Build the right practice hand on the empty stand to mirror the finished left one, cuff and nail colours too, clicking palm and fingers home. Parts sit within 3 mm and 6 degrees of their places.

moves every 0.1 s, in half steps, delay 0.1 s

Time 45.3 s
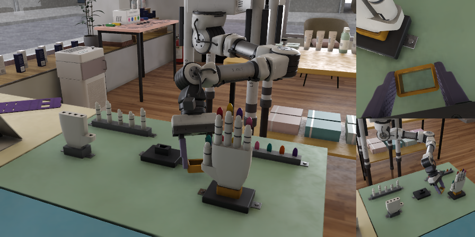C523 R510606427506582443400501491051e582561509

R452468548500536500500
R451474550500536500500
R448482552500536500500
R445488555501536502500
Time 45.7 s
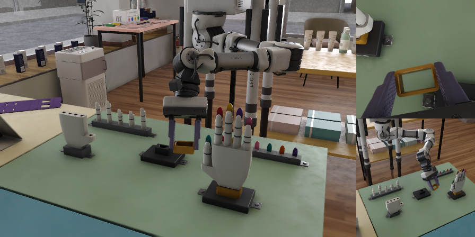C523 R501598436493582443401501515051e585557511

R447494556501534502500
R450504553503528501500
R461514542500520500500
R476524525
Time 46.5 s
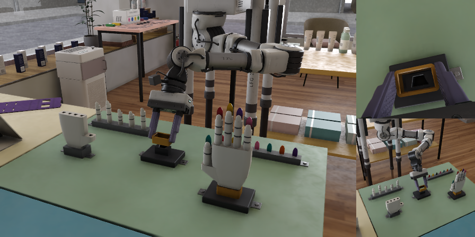C523 R487600451477582447409501540051e585560511

hold
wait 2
R500512500
R498524501
R498530501
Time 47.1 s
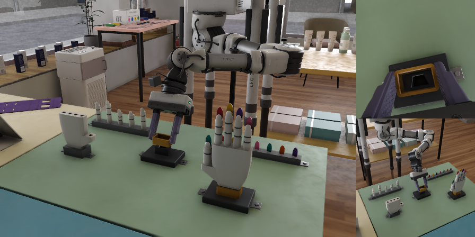C523 R487602451478582448408501540051e585560511

R500526500
R500526500
R500524500
R500516500
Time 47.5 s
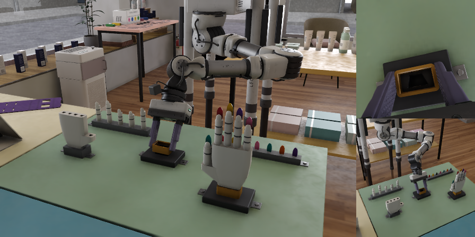C523 R487607451478582447408501540051e585563512

hold
hold
R500500500500500500513
hold
hold
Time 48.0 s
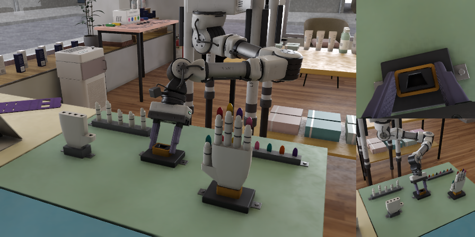C523 R487609451478582447408501540051e585564512

hold
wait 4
R500496500
R500482500
R498466501
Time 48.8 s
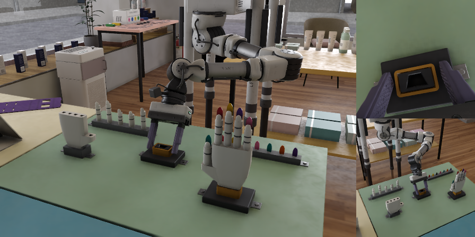C523 R487609451478582447408501540064e585564512

R486458502501506497500
R474458504502514495500
R459462506504524490500
R449464508505532487500
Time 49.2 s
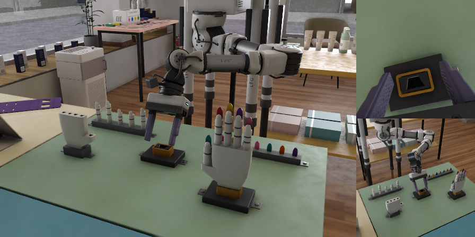C523 R485601451477583449410502544064e583560510

R447468509507536486500
R449472508507536486500
R454476508507536484500
R454478508505536485500
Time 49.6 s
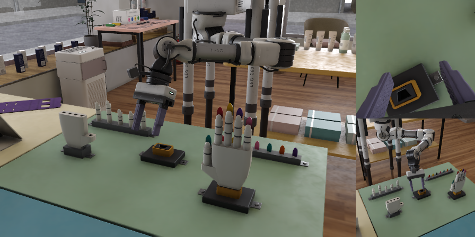C523 R475595453474587458423508564064e575553505

R456480509505536485500
R458480509507538486500
R458480509507538484500
R458482509507536484500
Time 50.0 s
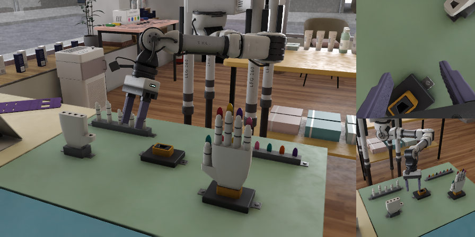C523 R466590455474591468443512581064e566548500

R458482509507536484500
R460482508507536486500
R462482507507536486500
R462484507505536485500
